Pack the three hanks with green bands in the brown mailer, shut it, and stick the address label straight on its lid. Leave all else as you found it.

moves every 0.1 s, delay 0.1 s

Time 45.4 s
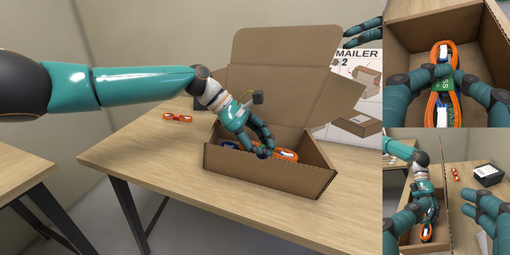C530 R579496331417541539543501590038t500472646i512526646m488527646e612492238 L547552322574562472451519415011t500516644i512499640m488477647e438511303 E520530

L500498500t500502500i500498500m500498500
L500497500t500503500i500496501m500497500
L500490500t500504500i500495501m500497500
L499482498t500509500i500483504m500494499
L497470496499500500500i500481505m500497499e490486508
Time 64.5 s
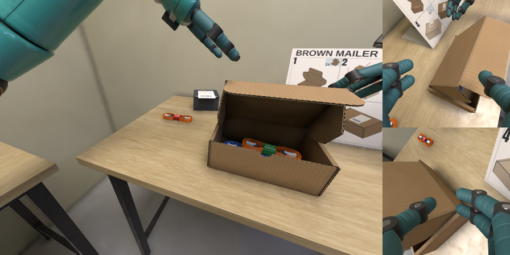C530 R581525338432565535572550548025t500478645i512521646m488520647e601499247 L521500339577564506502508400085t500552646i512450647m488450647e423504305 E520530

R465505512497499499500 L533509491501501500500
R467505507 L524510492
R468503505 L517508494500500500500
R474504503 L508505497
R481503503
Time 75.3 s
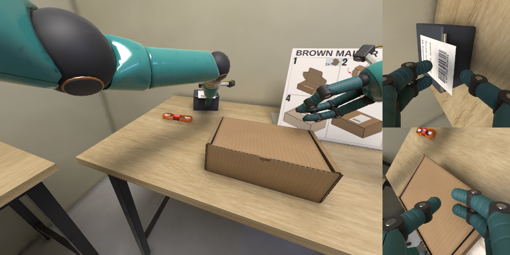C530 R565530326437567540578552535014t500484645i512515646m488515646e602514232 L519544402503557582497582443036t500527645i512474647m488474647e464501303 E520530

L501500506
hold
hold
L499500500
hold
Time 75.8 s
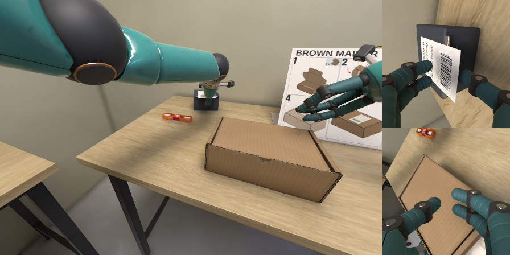C530 R565530326437567540578552535014t500484645i512515646m488515646e602514232 L519545405503557582497582443036t500527645i512474647m488474647e468498303 E520530

Lt500496500i500504500m500504500
L500500500500501500500t500495500i500505500m500505500
L499499500t500495500i500505500m500505500
Lt500495500i500505500m500505500
L500500500500500499500t500495500i500505500m500505500
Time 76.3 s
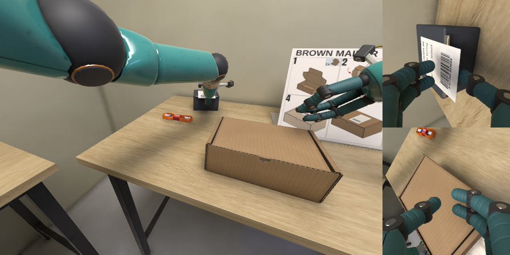C530 R565530326437567540578552535014t500484645i512515646m488515646e602514232 L519545405504557582497582443029t500524645i512477647m488477647e467498303 E520530

Lt500495500i500505500m500505500
Lt500495500i500505500m500505500
Lt500495500i500505500m500505500
Lt500495500i500505500m500505500
Lt500495500i500505500m500505500
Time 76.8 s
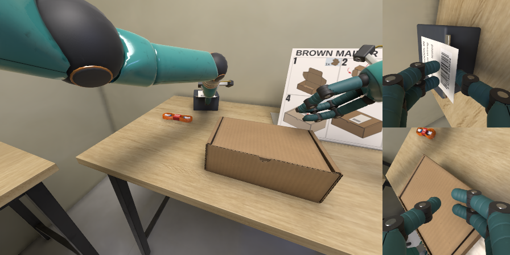C530 R565530326437567540578552535014t500484645i512515646m488515646e602514232 L519545405504557582497582443014t500516645i512485647m488484647e466499303 E520530

Lt500495500i500505500m500505500
Lt500495500i500505500m500505500
Lt500495500i500505500m500505500
Lt500495500i500505500m500505500
L500499500t500499499i500502499m500502499
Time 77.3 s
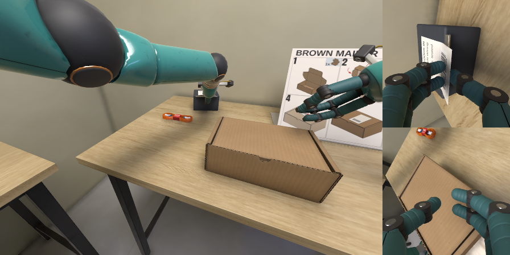C530 R565530326437567540578552535014t500484645i512515646m488515646e602514232 L519545405504557582497582443000t500509645i512491647m488491647e466499303 E520530

L500493502t500495497i500504498m500504498
L500487504t500491495i500507496m500507496
L501480505t500490495i500507496
L501477505i500508497m500507497
L501475506i500507497
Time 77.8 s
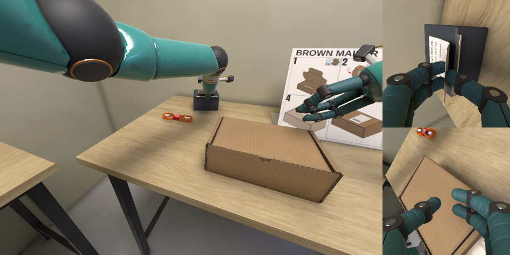C530 R565530326437567540578552535014t500484645i512515646m488515646e602514232 L519540407504557582497582443000t500507644i512493646m488493646e466496304 E520530

L500475506
L500472504
L500470500
L504471488500502500500e483497507
L507477475500503500500e477506505
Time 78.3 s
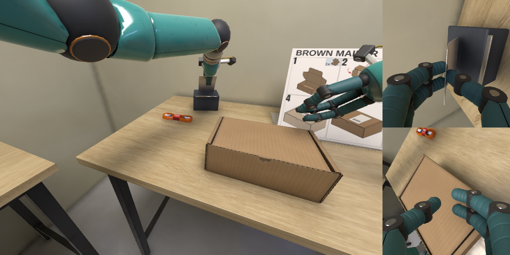C530 R565531326437567540578552535014t500484645i512515646m488515646e602514232 L519527409504557582497582443000t500507644i512494646m488493646e465491307 E520530

L510488462500504500500
R500501500 L513496454499505500500
L515499450499506501500
L515500449500506501500
L515502449500505500500
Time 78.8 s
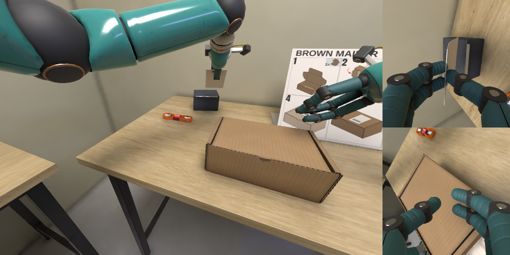C530 R565531326437567540578552535014t500484645i512515646m488515646e602514232 L525518388511558581492582443000t500507644i512494646m488493646e453499307 E520530

L515503449500505500500e495515494
L515503450500506500500
L515503450500506500500
L516502449499505500500
L515502449499505500500
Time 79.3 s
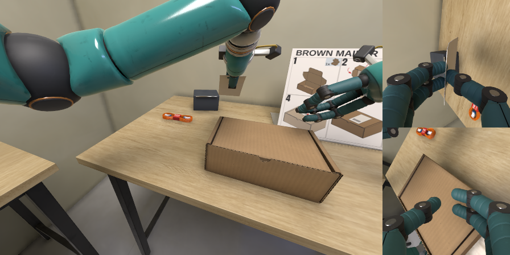C530 R565531326437567540578552535014t500484645i512515646m488515646e602514232 L533518361520557580486582445000t500507644i512494646m488493646e450508303 E520530

L515502450500506500500
L515502451500506501500e510508492
L514501453500505501500e513505493
L513500457500504500500e513505492
L510501467500503500500
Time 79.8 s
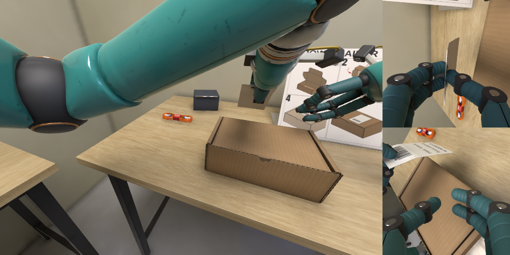C530 R565531326437567540578552535014t500484645i512515646m488515646e602514232 L541519333528557577480582446000t500507644i512494646m488493646e455513299 E520530

L507500479500502500500
L503500490
L501500497499501500500
hold
hold
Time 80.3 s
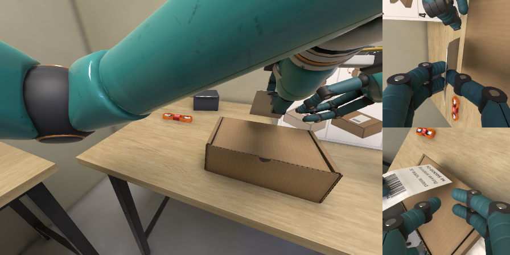C530 R565531326437567540578552535014t500484645i512515646m488515646e602514232 L544519323531557576479582447000t500507644i512494646m488493646e459515296 E520530

hold
hold
hold
L500499500
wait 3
L501506500
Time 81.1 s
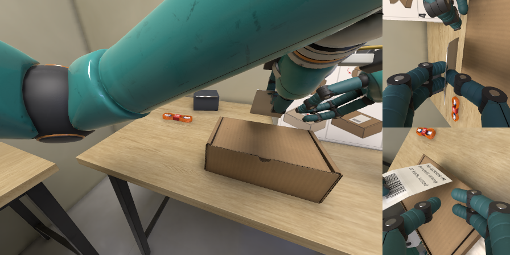C530 R565531326437567540578552535014t500484645i512515646m488515646e602514232 L544519323531558576478582447000t500507644i512494646m488493646e459515296 E520530

L501513500
L500517499501500500500
R499500500 L499517498
R494502503 L498517495
R486504507 L497516491
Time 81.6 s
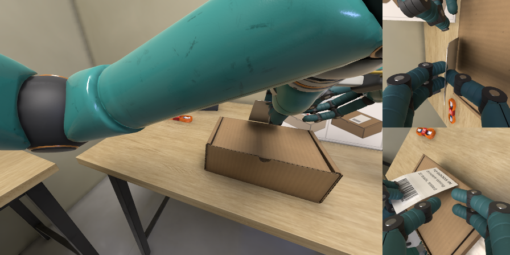C530 R565531326437567540578552535014t500484645i512515646m488515646e602514232 L544525322531557576478582447000t500507644i512494646m488493646e457518294 E520530

R477507512 L496515490
R470509515499501500500 L496515491e496506496
R468511515 L497516492e496506497
R472512513 L497516492e496507495
R481512509 L497515493e496506494
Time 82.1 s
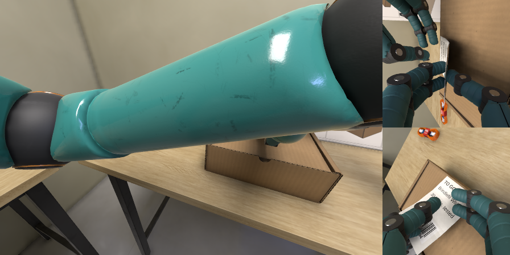C530 R552535333437567539578553534014t500484645i512515646m488515646e596515238 L542534318531557576478582447000t500507644i512494646m488493646e455522292 E520530

R489510505 L498513495
R494510502 L499508498
R496510501
R498510501m500501501
R499512500
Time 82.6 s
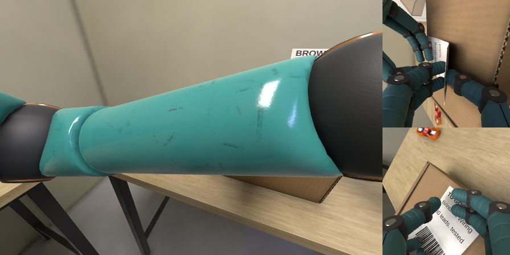C530 R546540336437567540578553534012t500484645i512515646m488513645e591517240 L541539316531557576479582447000t500507644i512493646m488494646e453524290 E520530

R499511499m500505503
Rm500508503
Rm500511504
Rm500513505
Rm500515505
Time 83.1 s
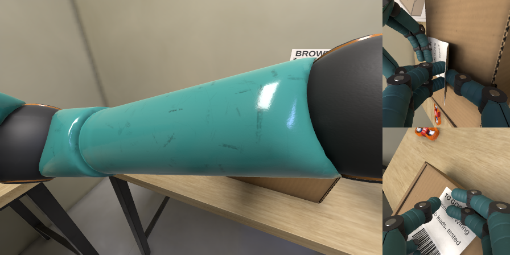C530 R546541336438567541578552534010t500484645i512515646m488507644e591518241 L541540316531557576478582447000t500507644i512493646m488494646e453525290 E520530

Rm500516505
Rm500517505
Rm500519506 L500498502
Rm500520506
Rm500521506
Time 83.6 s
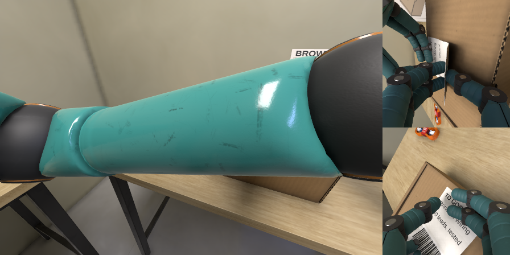C530 R546541336438567540578552535010t500484646i512515646m488508644e591518241 L541539316531557576478582447000t500507644i512493646m488494646e453524290 E520530

Rm500523506
Rm500524506
R498509498m500525506 L501499502t500496499i500504499m500503499
R498507497499500501500m500526506 L501498503t500500499i500501500m500501500
R498507495m500526506 L501498503t500502500i500498500m500498500
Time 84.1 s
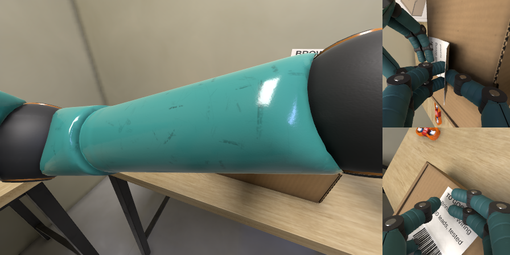C530 R546540336438567540578552535011t500484646i512515646m488510645e591518241 L541539316531557576478582447000t500507644i512493646m488494646e453524290 E520530

R497508491m500525506 L501498503t500503500i500497500m500497500
R496509488m500524506 L501498503t500504500i500496500m500496500
R496511485 L501498502t500506500i500494500m500494500
R496513485 L500498501t500507501
R496514485m500519504 Lt500506501
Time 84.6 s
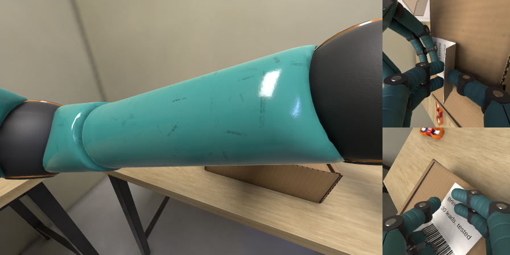C530 R544539332437566542578552535015t500484646i512515646m488518648e592520237 L542538317531557576478582447005t500511644i512489646m488490646e453524290 E520530

R497517489m500518503 L500499500t500505501
R498520492m500517503 Lm500497501
R498521494t500499500
R498521494m500517504 L500499500m500495502
L499499499m500494502
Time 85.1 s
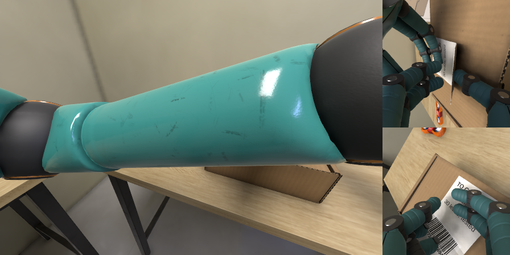C530 R543540330437566542578552535014t500484646i512515646m488516646e593521235 L541538316531557576478582447012t500517645i512486646m488489645e453524290 E520530

L499499497m500493502
L499499496t500499500
L499498496500500500500t500498500
Rm500525507 L500499496m500495501
Rm500526507 L499499495t500496499
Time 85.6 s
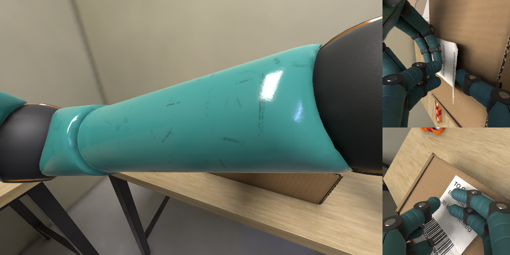C530 R543540330437566541578552535012t500484645i512515646m488510645e593521235 L540538315531557576479582447017t500520646i512486646m488485647e453524290 E520530

Rm500528507 L499499494t500496499
Rm500530507 L499499494t500495499m500499500
Rm500532507 L499499494m500501499
Rm500533507 L498499493t500494498m500503499
Rm500535507 L498498491
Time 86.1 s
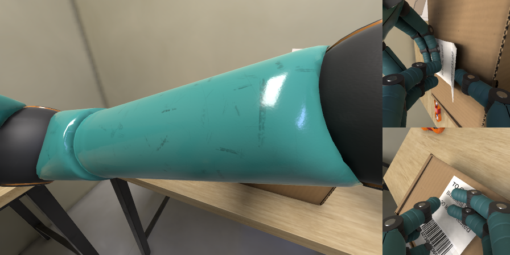C530 R543541329437566541578552535011t500484645i512515646m488508645e593521235 L540538313531557576479582447017t500518647i512486646m488482647e453525289 E520530

Rm500536507 L497498490t500494497
Rm500538507 L498498492
Rm500539507 L499498494t500494496m500501500
Rm500540507
Rm500541506
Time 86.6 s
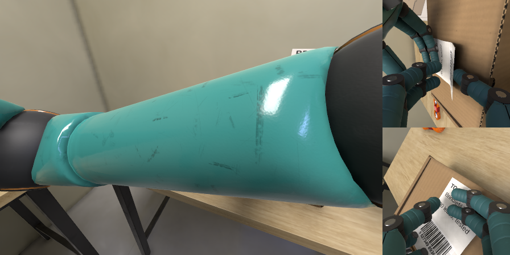C530 R543541329437566541578552535011t500484645i512515646m488508645e593521235 L539538311531557577479582448014t500517647i512486646m488485646e452526288 E520530

Rm500542506
Rm500543506 L500499495
Rm500544506 L499499495t500494497
Rm500545505 L499498494
Rm500546505 L499498494
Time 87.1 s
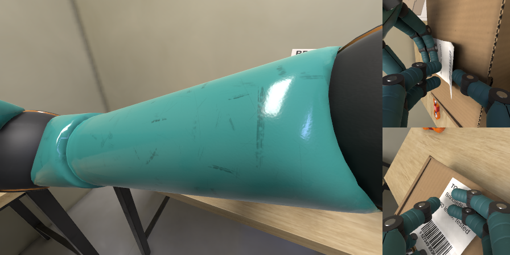C530 R543541329437566541578553535011t500484645i512515646m488509645e593522235 L539538310531557576479582447013t500516646i512486646m488485646e453526288 E520530

Rm500547505 L499498493
Rm500548505 L499497493
Rm500548504 L498497492e502499502
Rm500549504 L498498493t500499499
Lt500504502
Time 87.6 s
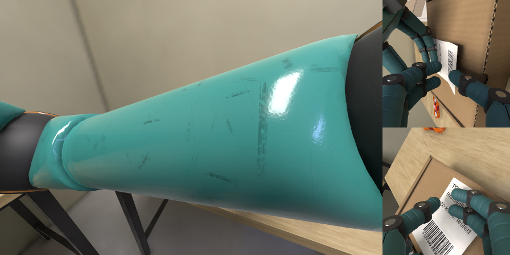C530 R542540329437566541578553535012t500484645i512515646m488511645e593522235 L538536308531557576479582447008t500511643i512486646m488485646e453526288 E520530

hold
Rm500548503
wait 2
Rm500547504
Rm500547504
L501502502
hold
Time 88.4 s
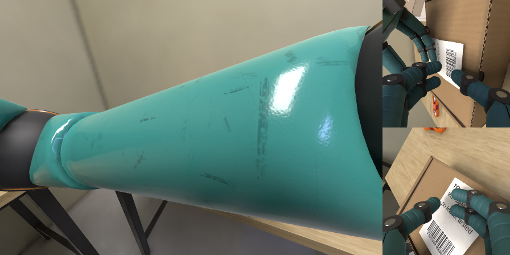C530 R542540329437566541577553535013t500484645i512515646m488512645e593522235 L538536307531557576479582447012t500515645i512486646m488485646e453526289 E520530

L501502502
hold
hold
L493501504
L484501507
L474501511499500500500
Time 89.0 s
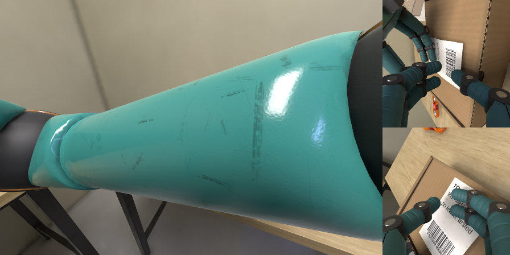C530 R542540329437566541577553535013t500484645i512515646m488512645e593522235 L536537308531557576479582447012t500515645i512486646m488485646e452526289 E520530

L468501516497501500500
R503515500 L468501523494502500500e459493509
R503513500 L471501527491503500500e461489510
R504511500 L477504526490503500500e466491507
R504510499 L482509521491502500500e473494503
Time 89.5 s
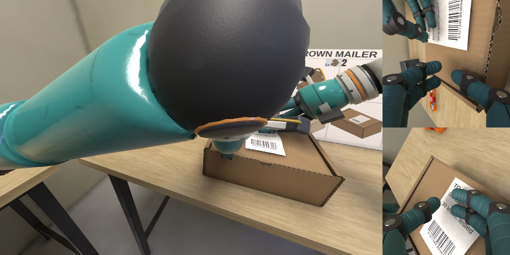C530 R542540329437566540577553535013t500484645i512515646m488513645e593521235 L521537317533563570477578441012t500515645i512486646m488486646e433524292 E520530

R502510494 L491512512
R500512487m500543503 L497514505
R498514480 L501510501
R496516475m500535501 L501506500499500501500t500504501
R493518473m500530502 Lt500506502
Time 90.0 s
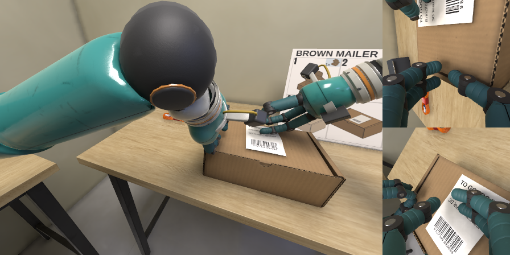C530 R541538325437565542578552536019t500484645i512515646m488525648e594523232 L516541322535568565476573436008t500511643i512486646m488486646e425523292 E520530

R491520471m500525502 L501504501t500508503
R489520472m500521503 Lt500509504
R486519476m500518503 Lt500511505
R480519488m500516503 Lt500512505
R476518502m500515503 Lt500513505
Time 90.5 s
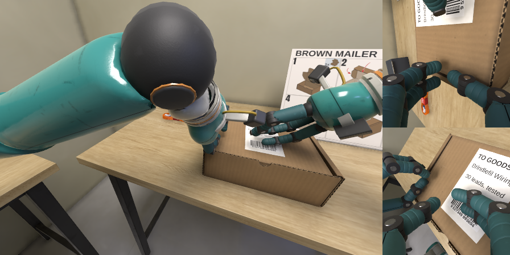C530 R536538314438566543579550536020t500484645i512515646m488527648e595527224 L516541322534568564476573436007t500510643i512486646m488486646e424523292 E520530

R483517515m500513504 Lt500513505
R495516525m500513504 Lt500514505
R505513530m500516505 Lt500515505
R509510531 Lt500516504
R512508531 Lt500516504
